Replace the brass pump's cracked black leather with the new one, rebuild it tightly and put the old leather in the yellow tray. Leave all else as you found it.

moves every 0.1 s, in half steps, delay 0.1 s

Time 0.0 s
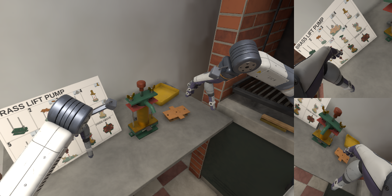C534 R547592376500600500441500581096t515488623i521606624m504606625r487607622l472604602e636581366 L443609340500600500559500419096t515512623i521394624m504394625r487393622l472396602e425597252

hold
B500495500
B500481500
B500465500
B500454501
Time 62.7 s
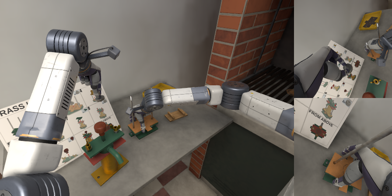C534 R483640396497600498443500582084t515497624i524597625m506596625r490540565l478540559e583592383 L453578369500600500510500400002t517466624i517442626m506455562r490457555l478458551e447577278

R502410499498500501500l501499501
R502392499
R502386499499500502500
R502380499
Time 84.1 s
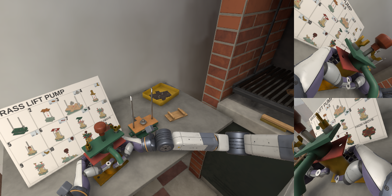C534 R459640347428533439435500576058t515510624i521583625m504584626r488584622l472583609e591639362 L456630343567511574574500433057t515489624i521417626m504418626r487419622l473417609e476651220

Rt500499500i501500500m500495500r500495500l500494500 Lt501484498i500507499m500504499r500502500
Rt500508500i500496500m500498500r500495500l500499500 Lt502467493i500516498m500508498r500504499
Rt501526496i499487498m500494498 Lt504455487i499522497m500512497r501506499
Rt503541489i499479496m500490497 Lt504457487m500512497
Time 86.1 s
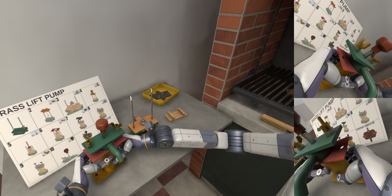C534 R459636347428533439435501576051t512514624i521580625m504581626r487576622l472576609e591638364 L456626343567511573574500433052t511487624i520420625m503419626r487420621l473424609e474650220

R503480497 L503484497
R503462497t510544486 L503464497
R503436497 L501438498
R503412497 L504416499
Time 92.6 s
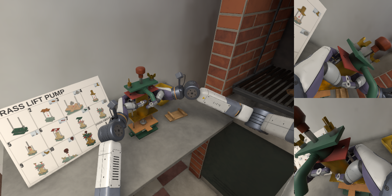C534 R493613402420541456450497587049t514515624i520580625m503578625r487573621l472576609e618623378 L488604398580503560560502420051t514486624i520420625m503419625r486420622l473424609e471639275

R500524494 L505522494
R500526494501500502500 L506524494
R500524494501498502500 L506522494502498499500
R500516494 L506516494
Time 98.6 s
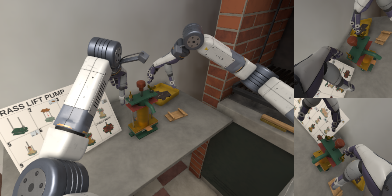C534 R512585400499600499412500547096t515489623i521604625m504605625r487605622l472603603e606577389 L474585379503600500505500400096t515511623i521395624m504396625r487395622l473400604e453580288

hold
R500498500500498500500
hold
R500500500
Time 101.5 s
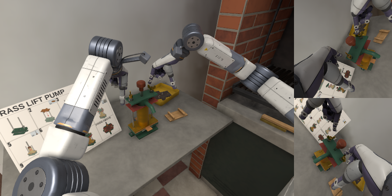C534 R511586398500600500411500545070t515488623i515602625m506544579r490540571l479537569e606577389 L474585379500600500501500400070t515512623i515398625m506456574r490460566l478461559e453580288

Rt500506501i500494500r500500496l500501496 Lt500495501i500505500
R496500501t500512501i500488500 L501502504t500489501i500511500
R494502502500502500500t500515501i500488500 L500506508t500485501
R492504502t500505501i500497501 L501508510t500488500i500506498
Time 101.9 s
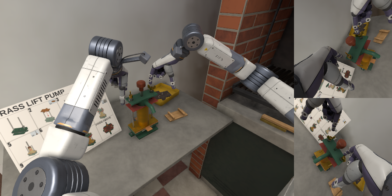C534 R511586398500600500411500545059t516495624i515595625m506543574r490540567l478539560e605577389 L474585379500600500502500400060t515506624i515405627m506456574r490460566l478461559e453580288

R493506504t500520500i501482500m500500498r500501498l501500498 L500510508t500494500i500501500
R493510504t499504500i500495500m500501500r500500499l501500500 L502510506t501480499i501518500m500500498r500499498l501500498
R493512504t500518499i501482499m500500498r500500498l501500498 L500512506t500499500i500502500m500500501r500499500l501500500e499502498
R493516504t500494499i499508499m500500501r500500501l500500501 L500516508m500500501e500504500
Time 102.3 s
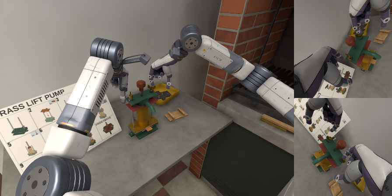C534 R510586399500600500411500546037t516510625i516581626m506543573r490540565l479539559e604578389 L474586380500600500502500400046t515494624i515411626m506457574r490460566l478461559e453580289

R493520504 L500520508r500500501l500500501e498506501
R493524504i499511500 L502522508
R493524504 L502522508
R495522504 L500522508
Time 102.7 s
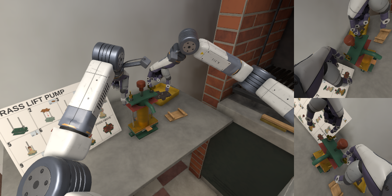C534 R509590400500600500411500546043t515507624i515587625m506544574r490540566l478539560e604579389 L475590382500600500501500400044t515494624i515413625m506457574r490460566l479461559e453581289

R494520506 L500522508
R491514511 L504514513
R489506518 L509506516
R494502529 L522502518
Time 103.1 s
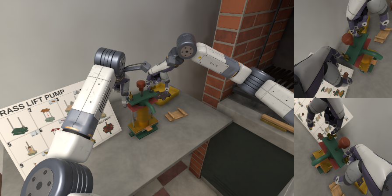C534 R507594401500600500411500546045t515506624i515588626m506544574r490540566l478539560e604581389 L475594383500600500501500400045t515494624i515413625m506457574r490460566l479461559e454583289

R505500538 L535500512
R522500537 L544500499i500499500
R537500533i499502499 L543500485500502500500i500498500
R545502516 L532502469
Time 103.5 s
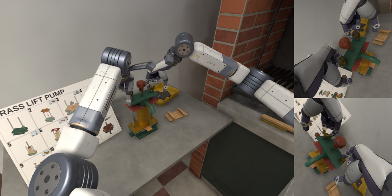C534 R506594405500600500411500546044t515506624i516586626m506544574r490540566l478539560e603581389 L479594386500600500502500400044t515494624i514413625m506457574r490460566l479461559e456583292

R544500493 L517500459i501502501
R534500473i499497500 L491498459i502504501
R519498459 L474498464
R499498454i501495501 L458500479i501507500
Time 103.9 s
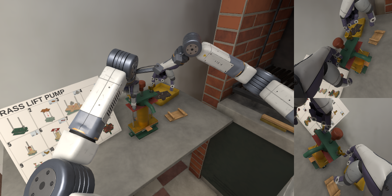C534 R514594408500600500411500546047t515505624i514592625m506544574r490540566l478539560e611582389 L484594381500600500501500400047t515494624i514407625m506457574r490460566l479461559e453585289

R482498455i501495501 L452502494i500507500
R467500466i502495501 L456502514i499506500
R456502480 L463502528i498503500
R455504503 L479502540
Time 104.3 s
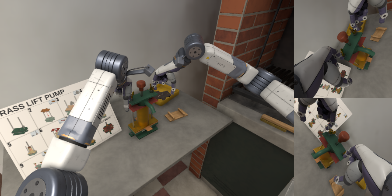C534 R514594400500600500412500547045t515505624i514587625m506544574r490540566l478539560e609582389 L477594377500600500500500400044t515494624i517414626m506457574r490460566l479461559e451585285

R461506522 L499504544i498497500
R479504540i501503500 L520504538i498495500
R495504545 L538504528i499494500e518486524
R514502546i500505499 L547502509i500494499e510494512
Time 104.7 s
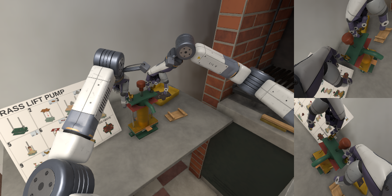C534 R506594401500600500411500546043t515505624i516584626m506544574r490540566l478539560e603581388 L475594384500600500501500400042t515494624i514417626m506457574r490460566l479461559e455584290

R528502537i499505499 L548502492i500495499
R541502525i498505499 L539502476i501497500
R546500507i497502500 L525500465
R541500483i498499500 L504498459i502502501
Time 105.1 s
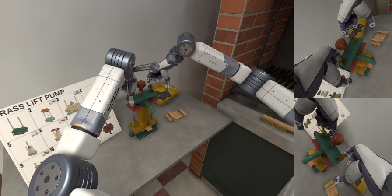C534 R510595408500600500411500546046t515506624i517591625m506544574r490540566l478539560e606581389 L483595384500600500501500400047t515494624i513408625m506457574r490460566l479461559e456584291

R527498466i498496500 L484498461i502505501
R509500455i500494501 L464500471i502506501
R490498455i501494501 L455500484i501508500
R474500462i502494501 L453500504
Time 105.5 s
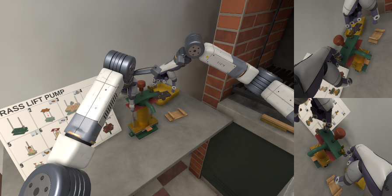C534 R516595405500600500411500546047t515506624i513592624m506544574r490540566l478539560e612582389 L482595378500600500501500400048t515494624i516406625m506457574r490460566l479461559e452585286

R462500472i502495501 L456502520i498506500
R455502491 L469502535
R457504509i502499500e460500498 L485504540i497500500
R467506529i502501500e468504497 L509506541i498497500
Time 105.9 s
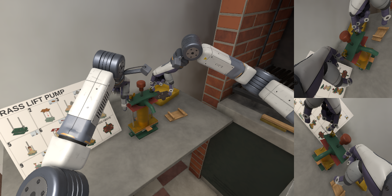C534 R511594399500600500412500547043t515506624i514584626m506544574r490540566l478539560e607581389 L474594380500600500500500400042t515494624i516418626m506457574r490460566l479461559e452585286

R484504543i501503500 L528504535i498495500
R505504549i500505500 L544502520i499494500
R522502544i500506499 L549502504i500494500
R537502531i499506499 L543502485i501495500
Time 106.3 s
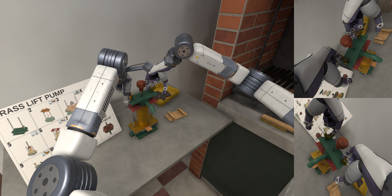C534 R506595405500600500411500546043t515506624i517584626m506544574r490540566l478539560e603582388 L478595386500600500501500400043t515494624i513415626m506457574r490460566l479461559e456584291

R545500516 L533502471i502498500
R544500493i498500500 L513500460
R537498476i498497500 L495498458i502503500
R519498461 L474498464i502505500e475502466
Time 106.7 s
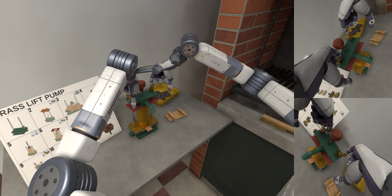C534 R513595408500600500411500546047t515506624i516593625m506544574r490540566l478539560e609583389 L484595382500600500501500400048t515494624i514407625m506457574r490460566l479461559e455585290

R500500454i500494501 L461500476i501507500
R480500456 L453500496i500507500
R466500464i501494501 L454500512i499507500
R457502482 L463502528
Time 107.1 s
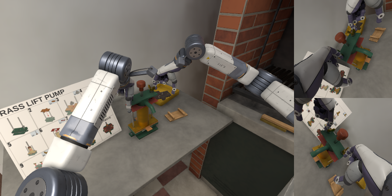C534 R515595401500600500412500547046t515506624i513589625m506544574r490540566l478539560e611583389 L479595377500600500500500400045t515494624i517411625m506457574r490460566l479461559e451586285

R456504501i502498500 L476504537i498501500
R463504522i502501500 L498506542i498498500
R476504537i502503500 L517506541i498496501
R493504544i501504500 L536504529i498495500
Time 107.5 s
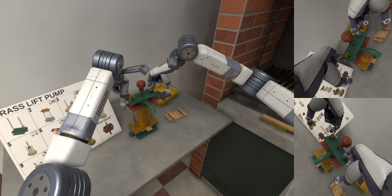C534 R508595400500600500411500546043t515506624i515583626m506544574r490540566l478539560e604582389 L474595382500600500501500400042t515494624i516418625m506457574r490460566l479461559e453584288

R512502546i500505500 L544504514i499494500
R528502537i499505500 L546502494i500495500
R542500527i498505500 L540502479i502497500
R545500505 L525500467
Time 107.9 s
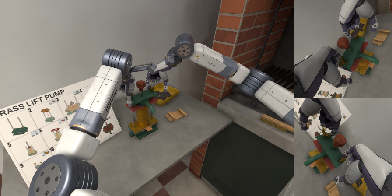C534 R508595407500600500411500546045t515506624i517588626m506544574r490540566l478539560e604582389 L480595385500600500501500400046t515494624i513410625m506457574r490460566l479461559e456584292

R542500487 L509498460
R527500466i499496500 L486498460i502505501
R512500457i499495500 L468500470i502506501
R490500455i500494500 L456500486i501508501
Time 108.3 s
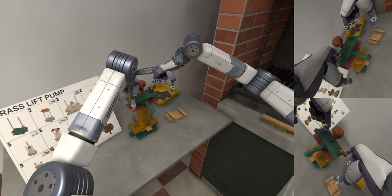C534 R515595407500600500411500546047t515506624i514593625m506544574r490540566l478539560e611583389 L483595379500600500501500400048t515494624i515406625m506457574r490460566l479461559e453586288

R476500461i501495500 L455500503i500508500
R465500473i502495500 L462500518i499506500
R465502488 L472502523i498503500
R471504501 L482504524i498500500
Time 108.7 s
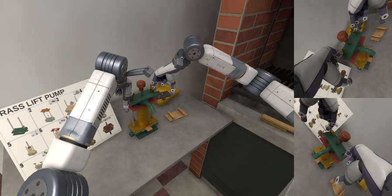C534 R513595399499600500412500547044t515506624i513586625m506544574r490540566l478539560e609582389 L476595378500600500500500400043t515494624i518415626m506457574r490460566l479461559e451586286

R478504509i502502500 L492504523i497497500e508490512
Li497495500e504490507
Ri502504500 Li498494499
Ri501505500 Li499494499
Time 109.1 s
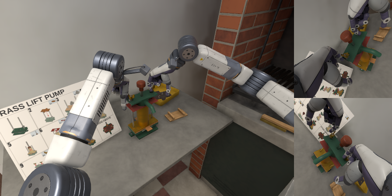C534 R509595399500600500411500546043t515506624i515584625m506544574r490540566l478539560e605582389 L474595381500600500501500400042t515494624i515418626m506457574r490460566l479461559e453585287

Ri500505500 L499500502i500493499
Ri500505500
R497500503i499505500 L501500504i500494500
R490500509 L506500513
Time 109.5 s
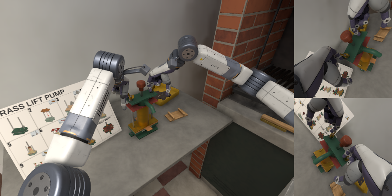C534 R508595400500600500411500546044t515505624i516586625m506544574r490540566l478539560e605582389 L474595382500600500501500400044t515494624i514413625m506457574r490460566l479461559e453585287

R486498517i499504500 L511498522i501496500
R487498525 L518498524
R494498529 L523498520
R503500530 L526500511
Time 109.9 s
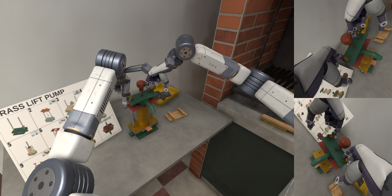C534 R506595402500600500411500546045t515505624i516588626m506544574r490540566l478539560e603582389 L476595384500600500501500400046t515494624i514411625m506457574r490460566l479461559e454584290

R511500528 L528500504i502498499
R518500524i498503499 L529500498i502499500
R522500518i497503499 L525500494i502500500
R523500514 L524500490i503501500
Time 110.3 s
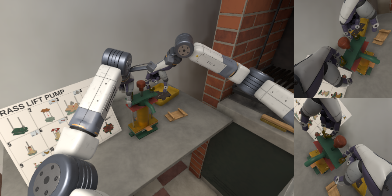C534 R507595406500600500411500545046t515505624i517589626m506544574r490540566l478539560e604581389 L479595385500600500502500400047t515494624i514409625m506457574r490460566l479461559e456583292

R522500512i496500500 L522500489i503503500
R519500509i496498500 L518498490i504505501
R519500507i496495500 L517498493i505508502
R516500505i496493500 Li505510502
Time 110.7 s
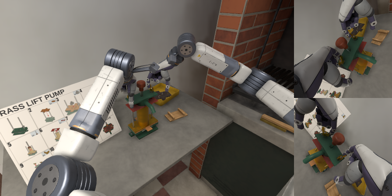C534 R509595407500600500411500545048t515506624i517594625m506544574r490540566l478539560e606582389 L481595384500600500503500400049t515494624i513405624m506457574r490460566l479461559e455584291

Ri495491500 Li505512502
Ri495490500 Li505513502
Ri496489500 Li506515502
Ri496488500 Li506516502
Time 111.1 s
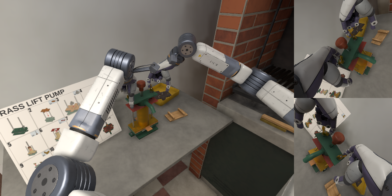C534 R509595407500600500411500545048t515506624i515594625m506544574r490540566l478539560e606582389 L481595384500600500503500400049t515494624i513405624m506457574r490460566l479461559e455584291

Ri497487500 L515498495i505517501
Ri497487500 Li505517501
Ri497486500 Li505518501
R516498505i497485501 L519498492i504519501
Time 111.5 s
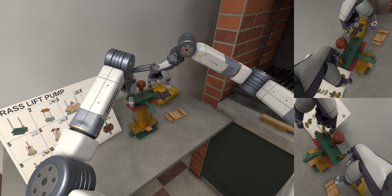C534 R509595408500600500411500545047t515505624i515592625m506544574r490540566l478539560e606582389 L481595384500600500503500400048t515494624i515407625m506457574r490460566l479461559e455584291

R521498506 L520498490
R532498503i498485500 L521498479i504520500
R543498497i498484500 L521498466i504521500
R545498490i498483500 L517498461i504523500
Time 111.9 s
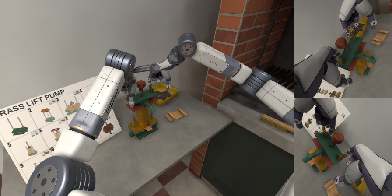C534 R510595408499600500410500545047t515506624i514592625m506544574r490540566l478539560e607582389 L482595383500600500503500400048t515494624i515406625m506457574r490460566l479461559e455584290

R542498487i498479500 L514498462i504528500
R536498487i498475500 L513496467i504533501
R532496488i499471501 L511494469i504537501
R528496489i500467501 L512494471i503541501
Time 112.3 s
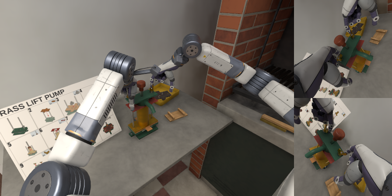C534 R513595407499600500410499544051t515506624i514600624m506544574r490540566l478539560e611582389 L482595380500600501503501400052t515494624i515397623m506457574r490460566l479461559e453585288

Ri500464500 Li503545500
Ri500461500 Li502547499
Ri501458499
Ri501456498
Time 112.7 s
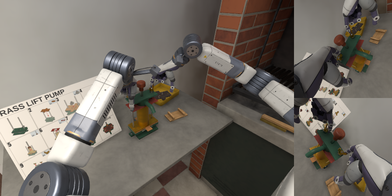C534 R514595407499600500411499545052t515506624i514601623m506544574r490540566l478539560e612582389 L482595380501600500502500400053t515494624i516396623m506457574r490460566l479461559e453585287

hold
Ri502456497
hold
R522494491t500487500i500468504 L511494480t499514500i501535506
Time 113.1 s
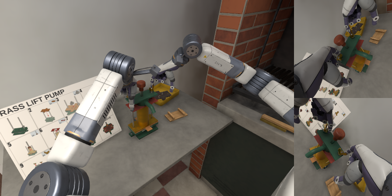C534 R514595407499600500411499545051t515506624i514600623m506544574r490540566l478539560e612582389 L482595380501600500502500400053t515494624i516396623m506457574r490460566l479461559e453585287

R513494494t500482499i499475505 L512494490t500518499i501527507
R502496499i499480505 L509496503i501525506
R493500504i499481504 L509500514i502524505
R490498507i499483503 L507500517
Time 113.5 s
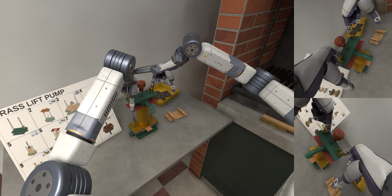C534 R513594407499600500411499545067t515489623i513600625m506544574r490540566l478539560e610582389 L482594381500600501502501400068t515510624i515397625m506457574r490460566l479461559e453585289

R492494507i500488502 L507492515i502516503
R497482505i500495501 L506478506i502510502
R506462500i500501500 L507454496i502504501
R518448497500502500500i501505499 L499442482500496500500i501499500
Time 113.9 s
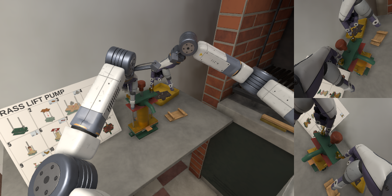C534 R511593408500600500411500546063t515488623i513588628m506544574r490540566l478539560e606581389 L483593384500600500501500400063t515512623i516411628m506457574r490460566l479461559e456583292

R529442498500506500500i501508499 L484442467500490500500i501495499
R546450507500510500500i501513497 L461456454500480500500i499486497e476474470
R566456517500518500500i501514496 L438460442500472500500i499485496e464474452
R579462520500522500500i501510497e550490499 L429466432500466500500i498487496
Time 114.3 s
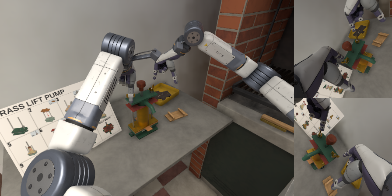C534 R516583409500600500413500549066t515488623i514595627m506544574r490540566l478539560e608576389 L480583379500600500507500400065t515512623i517407628m506457574r490460566l479461559e454578290

R581464519500522500500 L431466431500466500500
R568470517500518500500 L439470439500470500500
R553478515499514498500 L453478456498476501500
R532488509499510498500i500504499 L471488473498484501500
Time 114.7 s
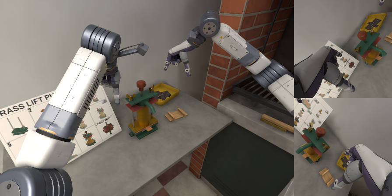C534 R529577412499600500419499559070t515488623i515602625m506544574r490540566l478539560e618574388 L469577368500600501526501404070t515512623i515398625m506457574r490460566l479461559e448575279

R516494505 L486494488
hold
R500500500
hold
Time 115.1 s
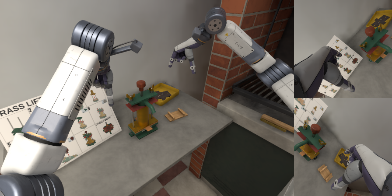C534 R535575414500600500423500564071t515488623i515605624m506544574r490540566l478539560e621573388 L463575363500600500535500406070t515512623i515397625m506457574r490460566l479461559e446574277

hold
hold
hold
hold
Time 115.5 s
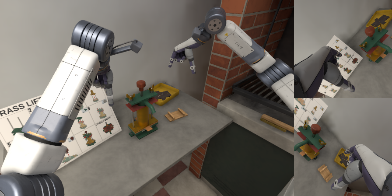C534 R534575414500600500423500564072t515488623i515606624m506544574r490540566l478539560e621573388 L463575363500600500535500406070t515512623i515397625m506457574r490460566l479461559e446574277

hold
hold
hold
hold
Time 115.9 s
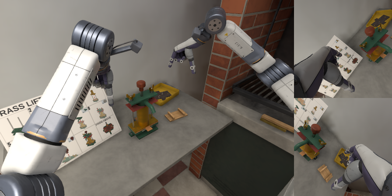C534 R534575414500600500423500564072t515488623i515606624m506544574r490540566l478539560e621573388 L463575363500600500535500406070t515512623i515397625m506457574r490460566l479461559e446574277

hold
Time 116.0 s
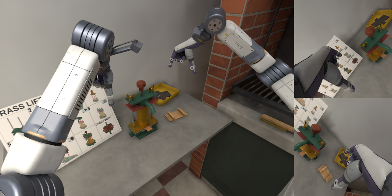C534 R534575414500600500423500564072t515488623i515606624m506544574r490540566l478539560e621573388 L463575363500600500535500406070t515512623i515397625m506457574r490460566l479461559e446574277

hold
hold
hold
hold
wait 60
done
